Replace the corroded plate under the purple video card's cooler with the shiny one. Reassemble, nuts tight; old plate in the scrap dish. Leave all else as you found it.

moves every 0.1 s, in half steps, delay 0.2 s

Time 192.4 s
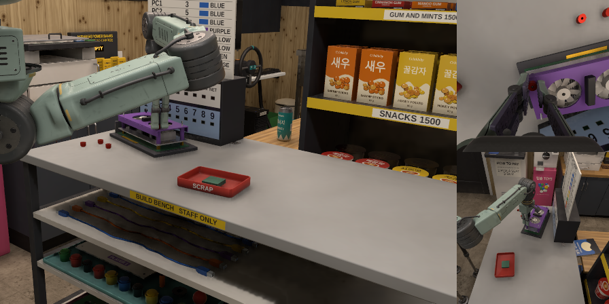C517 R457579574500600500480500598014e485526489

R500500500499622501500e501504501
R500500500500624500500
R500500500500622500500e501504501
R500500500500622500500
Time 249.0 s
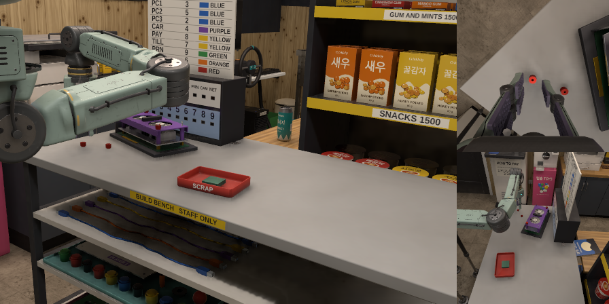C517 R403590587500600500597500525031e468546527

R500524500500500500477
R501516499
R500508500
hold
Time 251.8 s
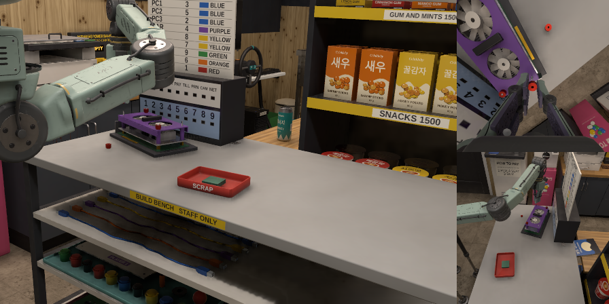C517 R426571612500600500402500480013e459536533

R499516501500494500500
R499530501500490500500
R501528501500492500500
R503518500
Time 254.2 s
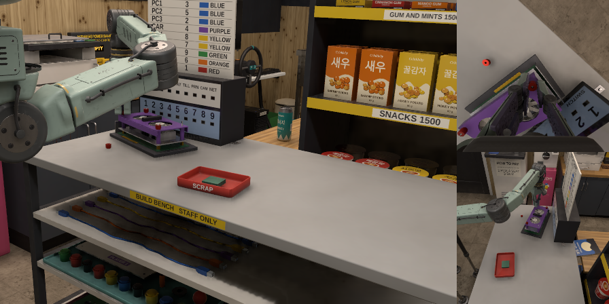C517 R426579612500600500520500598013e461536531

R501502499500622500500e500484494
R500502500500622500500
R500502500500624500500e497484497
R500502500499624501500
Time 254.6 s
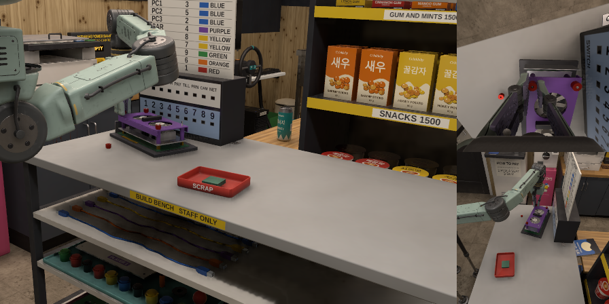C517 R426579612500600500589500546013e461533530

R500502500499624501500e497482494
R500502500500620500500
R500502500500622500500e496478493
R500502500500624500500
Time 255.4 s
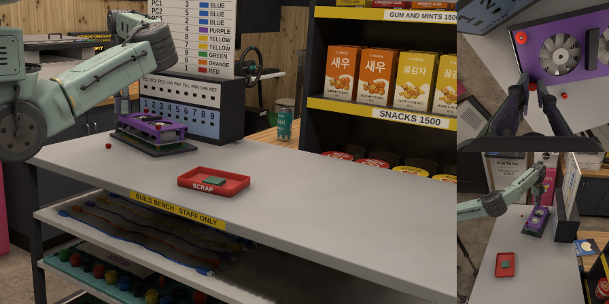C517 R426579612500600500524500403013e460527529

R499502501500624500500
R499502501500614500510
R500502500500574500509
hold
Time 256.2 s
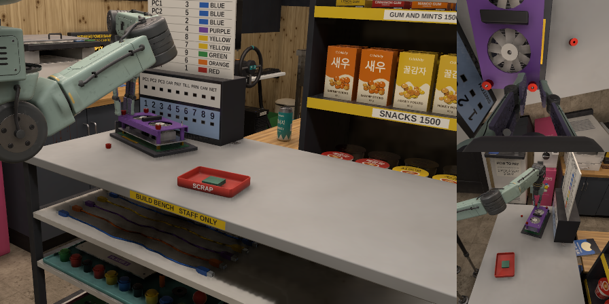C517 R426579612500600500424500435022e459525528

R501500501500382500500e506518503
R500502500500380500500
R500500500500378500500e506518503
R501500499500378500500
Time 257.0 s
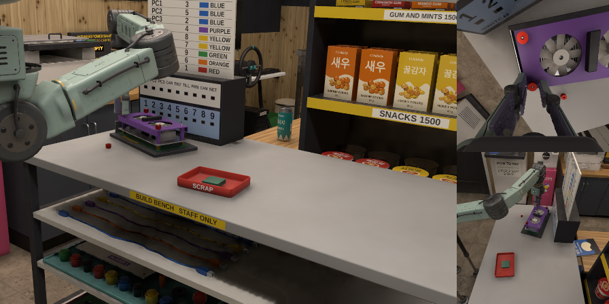C517 R427579612500600500573500432022e461532530

R500500500501380499500e503512503
R500500500501380499500
R500500500500376500500e500510503
R499502501500378500500
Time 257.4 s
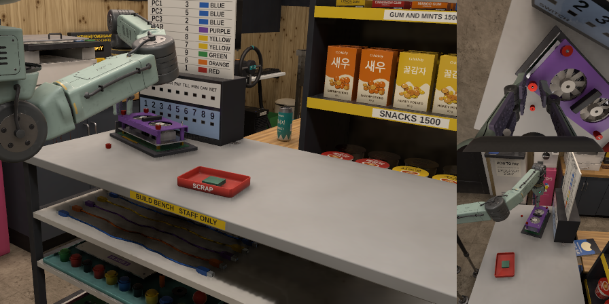C517 R426579612500600500599500515022e461535531

R501500501500376500500e500510503
R500500500500380500500
R499500501500380500500e498510504
R499502501501376499500
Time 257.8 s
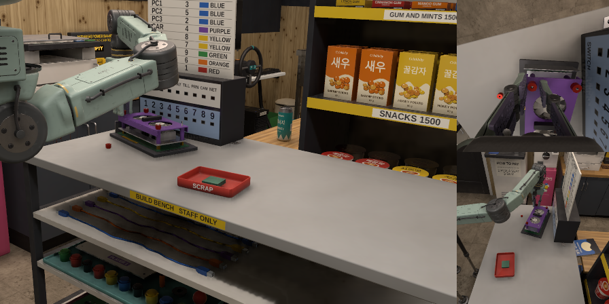C517 R427579613500600500559500580022e461537531

R500500500501376499500e500506503
R499498499500380500500
R499498499500380500500e498506504
R500500500500378500500
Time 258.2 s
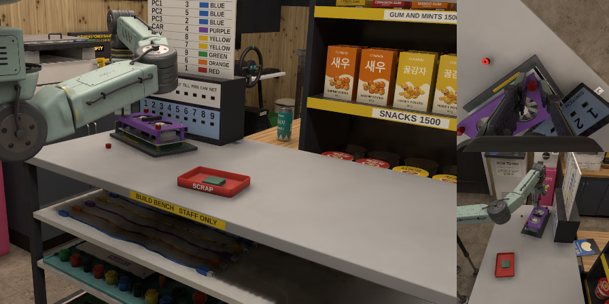C517 R426579613500600500463500593022e461540532

R500502500500376500500e501504499
R500502500500388500486
R500500500501428499500
R500500500500472500500
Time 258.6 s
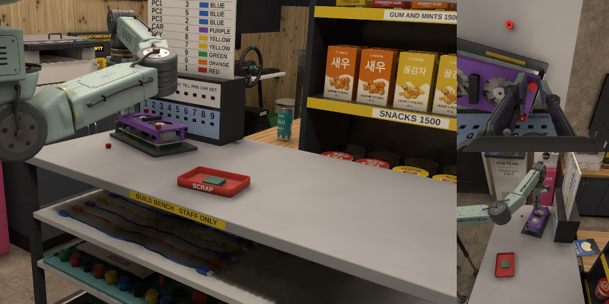C517 R426579613500600500405500531022e461541533

hold
R500500500500500500500
hold
hold
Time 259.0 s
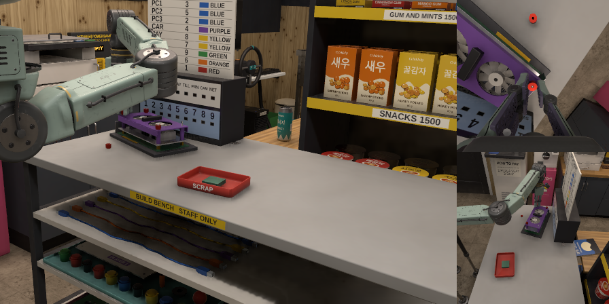C517 R426579613500600500402500519014e461541533

hold
hold
R500500500500550500500e500470492
R500500500500600500500e500462489
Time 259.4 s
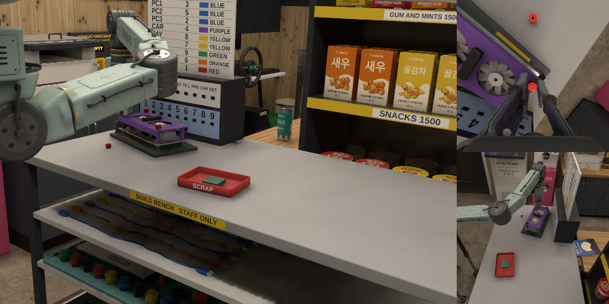C517 R426579613500600500402500519014e461541533

R500500500500620500500
R500500500500622500500e499486496
R500500500500622500500
R500500500500622500500e497486497
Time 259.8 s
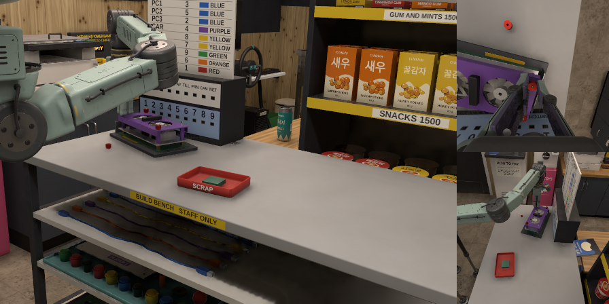C517 R426579613500600500437500577013e461536531

R500500500500622500500
R500500500499622501500e497484497
R500500500499624501500
R500500500500622500500
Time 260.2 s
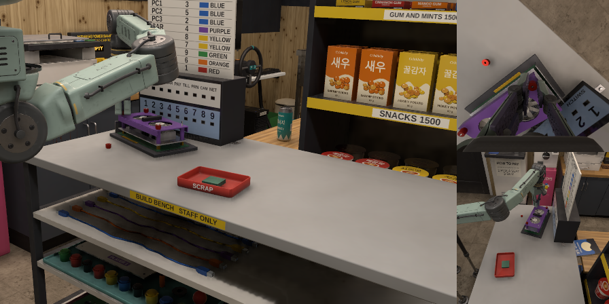C517 R426579612500600500521500598013e461533530

R500500500500622500500
R500500500500620500500
R500500500500624500500e497484494
R500500500500622500500
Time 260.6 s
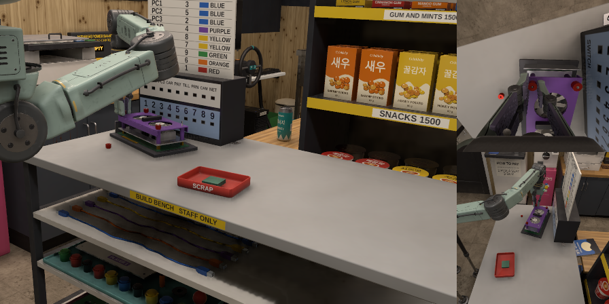C517 R426579612500600500589500545013e461532530

R500500500500620500500e496480496
R500500500500622500500
R501500501500620500500e493478496
R501500501500622500500
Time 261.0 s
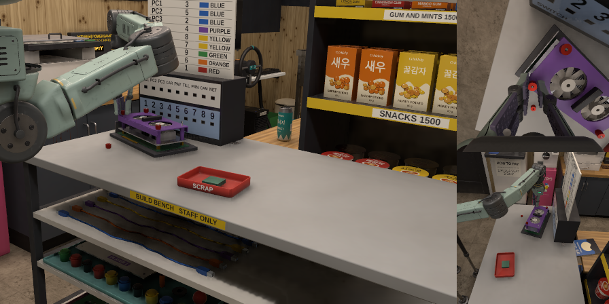C517 R426579612500600500585500448013e460528529

R501500501500622500500
R500500500500624500500e503508503
R501500501500624500500
R501498501500624500500
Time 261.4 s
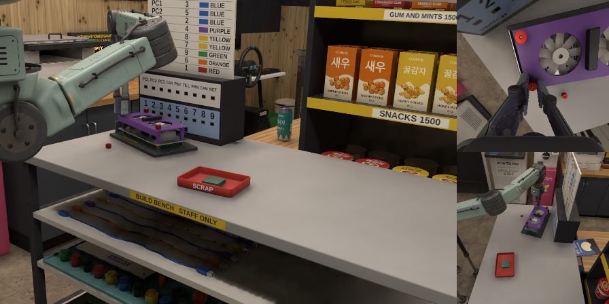C517 R426579612500600500513500401013e459526528

R501500501500622500500e494482497
R501500501500616500510
R501500501500572500509
R500498500500528500500
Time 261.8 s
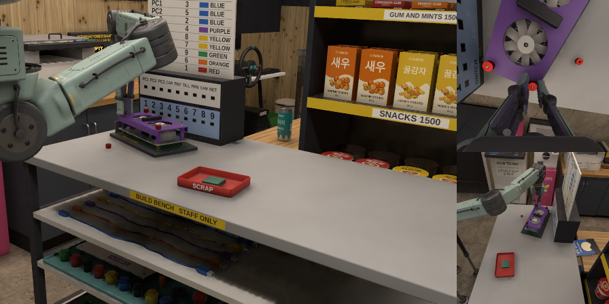C517 R426579612500600500440500420013e459524528

R500500500500504500500
R500500500500492500500
R500500500500450500500e501506501
R499500499500404500500
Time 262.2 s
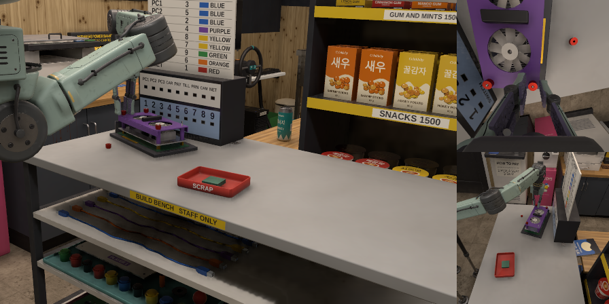C517 R426579612500600500425500434023e459524528

R501500499500382500500e506518503
R503500500501378499500
R500500500501378499500e506516503
R500500500500380500500
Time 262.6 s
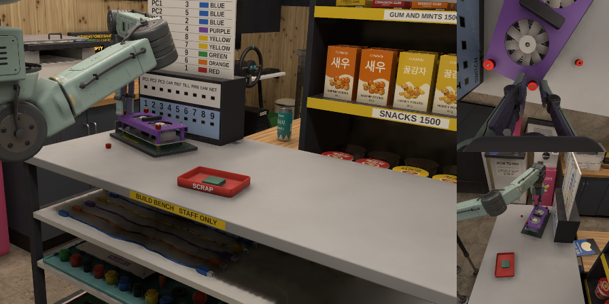C517 R426579612500600500482500402023e460527529

R500502500499378499500e503518506
R501502501500380500500
R500500500500380500500e501514504
R500500500500378500500
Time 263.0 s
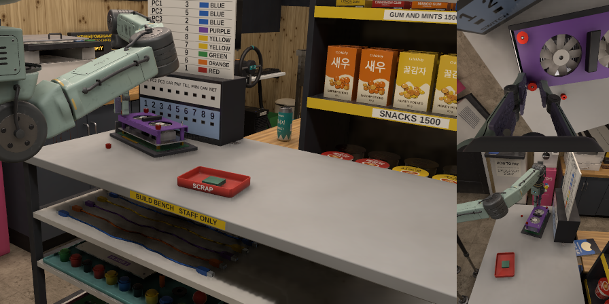C517 R426579612500600500574500432023e461532530

R500500500501378499500e501512504
R501500501501378499500
R501500501501380499500e500510506
R499500501500376500500
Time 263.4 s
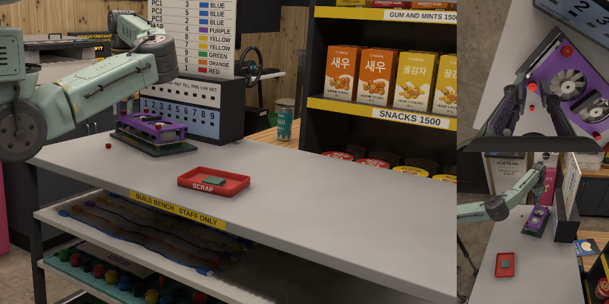C517 R427579612500600500599500515023e461535530

R499500501500378500500e500510503
R500500500500380500500
R500500500500380500500e500508503
R497500500500376500500
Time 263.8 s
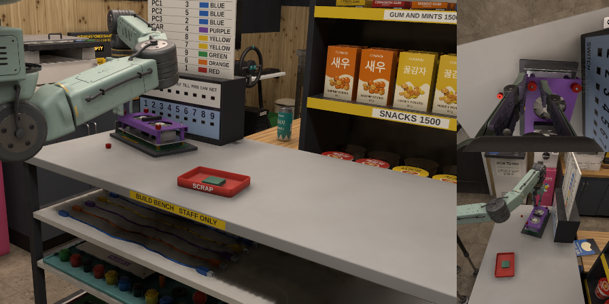C517 R426579613500600500550500587023e461537531

R499502501501378499500e500508503
R500502500501380499500
R501500499500380500500e501506499
R499500499500378500500
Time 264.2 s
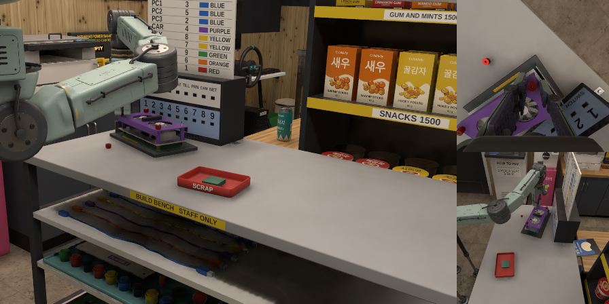C517 R426579613500600500463500593023e461539532

R497500500500376500500e500506500
R499500499500384500486
R500498500500426500500
R500500500500470500500
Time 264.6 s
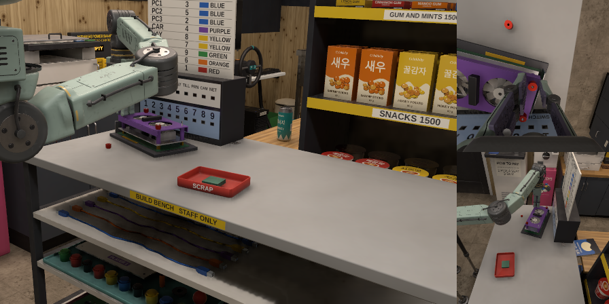C517 R426579612500600500409500541023e461541532

hold
hold
hold
hold
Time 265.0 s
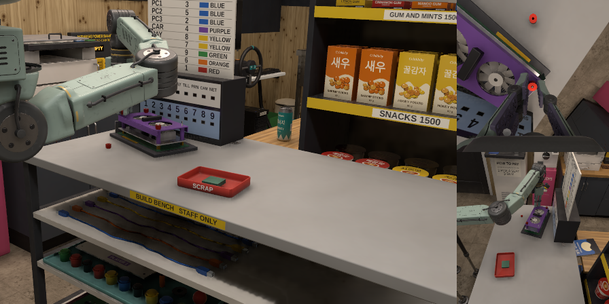C517 R426579612500600500402500519014e461541533

hold
hold
R501502501
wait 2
R501502501500550500500e502494496
R501502501500600500500
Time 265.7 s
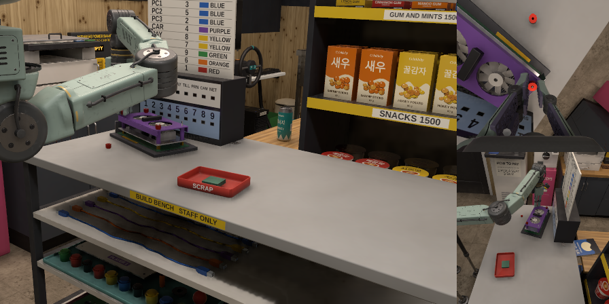C517 R426579612500600500402500519014e461541533

R501502501500622500500e502492496
R501502501500622500500
R501502501500626500500e500490497
R501502501500624500500
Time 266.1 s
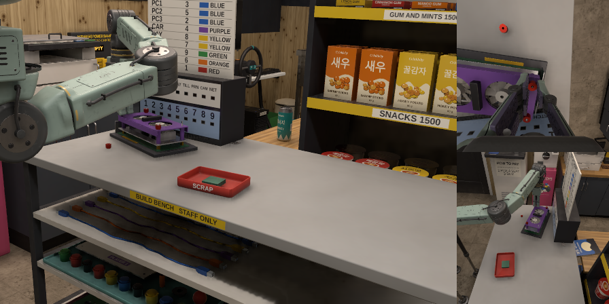C517 R426579613500600500445500583014e461540532

R501502501500624500500e500488497
R503502500500620500500
R503502500500620500500e500488497
R501502501500622500500
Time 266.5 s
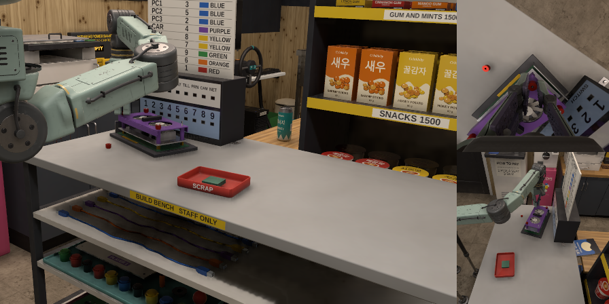C517 R426579612500600501541500591014e462538531

R501502501499624501500e497486497
R501502501499620501500
R500502500500622500500e500484494
R500502500500624500500
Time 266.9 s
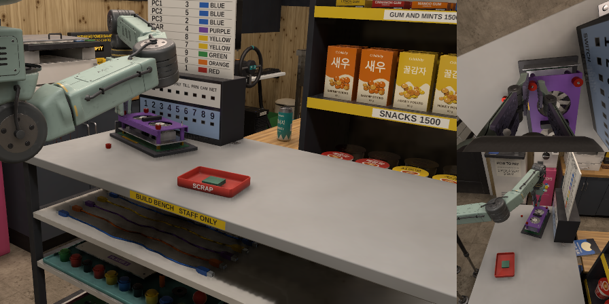C517 R426579612500600500597500523014e461535531

R500502500500620500500e499484496
R501502501500622500500
R501502501500620500500e496484498
R501502501500620500500
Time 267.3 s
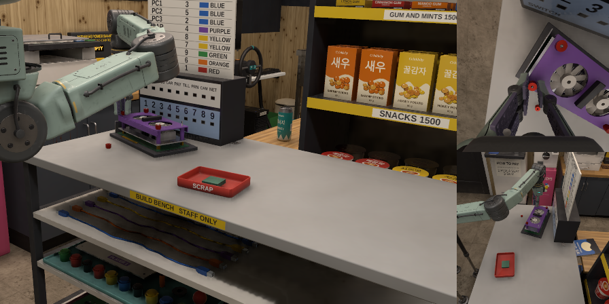C517 R426579612500600500579500439014e461532530

R500502500500624500500e496482496
R501502501500624500500
R501502501500620500500e494480497
R501502501500624500500
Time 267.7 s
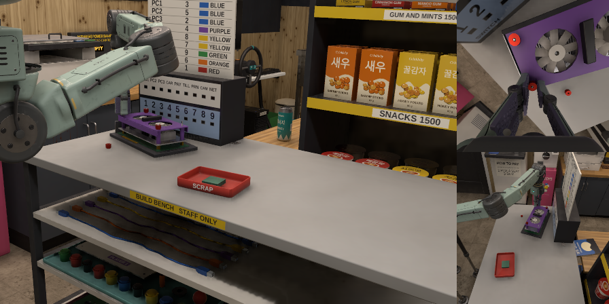C517 R426579612500600500513500401014e460529529

R501502501500622500500e493478496
R501502501500616500510
R501502501500574500509
R499500501500528500500
